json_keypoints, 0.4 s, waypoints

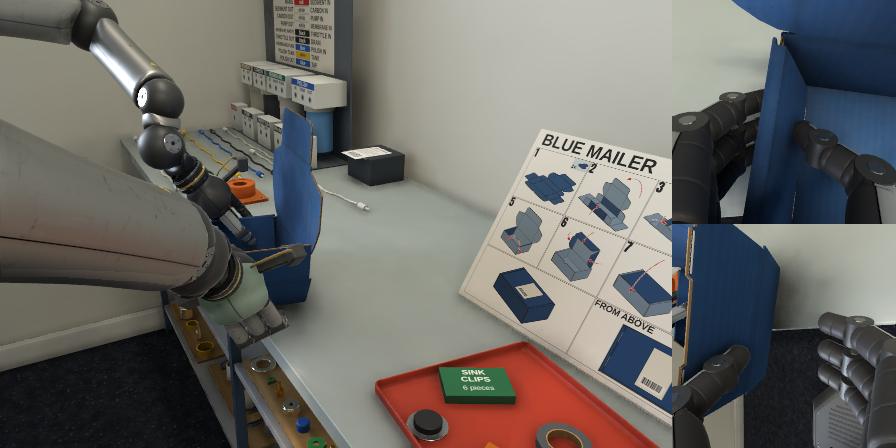R 452 -164 887, 46 61 -65, 7 -75 -65, 53, tips 0 -36 145, 23 34 146, 0 35 146, -23 35 146. L 547 139 840, 58 -5 -81, -10 -100 -1, 16, tips 0 15 142, 23 -18 147, 0 -19 146, -23 -19 146. Base. Camera 254 -783 1265, 43 82 -39, 89 -46 0
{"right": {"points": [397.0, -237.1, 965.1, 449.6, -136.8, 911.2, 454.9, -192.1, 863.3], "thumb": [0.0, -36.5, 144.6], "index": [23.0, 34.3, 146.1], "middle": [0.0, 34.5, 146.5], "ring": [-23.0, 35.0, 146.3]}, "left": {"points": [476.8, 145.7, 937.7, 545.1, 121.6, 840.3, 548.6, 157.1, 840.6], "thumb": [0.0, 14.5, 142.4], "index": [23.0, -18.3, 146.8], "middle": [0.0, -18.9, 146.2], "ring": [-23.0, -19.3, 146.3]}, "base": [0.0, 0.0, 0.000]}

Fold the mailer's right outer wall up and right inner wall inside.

{"right": {"points": [430.8, -193.1, 985.8, 484.2, -98.2, 922.9, 493.6, -160.4, 881.9], "thumb": [0.0, -37.2, 144.5], "index": [23.0, 33.8, 146.0], "middle": [0.0, 34.6, 146.4], "ring": [-23.0, 35.3, 146.2]}, "left": {"points": [477.1, 145.7, 937.5, 546.1, 129.0, 840.2, 548.3, 150.3, 840.4], "thumb": [0.0, -8.9, 129.7], "index": [23.0, -2.0, 140.8], "middle": [0.0, -5.3, 141.5], "ring": [-23.0, -6.1, 141.7]}, "base": [-0.1, -0.2, 0.000]}
